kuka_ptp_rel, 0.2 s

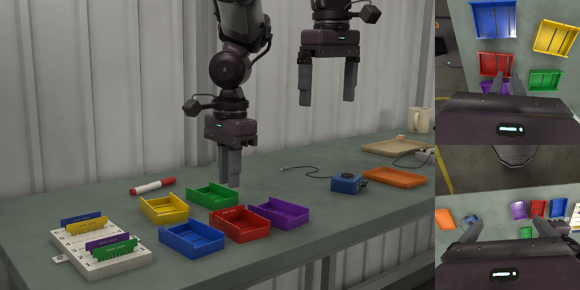R joints 116 30 -107 97 -84 21 154, 495 -130 1099, 0 0 -100, 0 100 0, 110. L joints 93 -3 -116 48 -72 19 50, 598 20 943, 0 0 -100, 100 -6 0, 20. Torso joints 789. Camera -69 539 1198, 79 -58 -22, -59 -81 0

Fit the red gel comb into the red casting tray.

R: PTP_REL {A1 -0.19, A2 0.01, A3 -0.09, A4 0.01, A5 0.17, A6 -0.17, A7 0.03}
L: PTP_REL {A1 3.02, A2 0.63, A3 -0.22, A4 2.08, A5 -1.07, A6 1.94, A7 0.85}
SET_torso({t1 1.7})
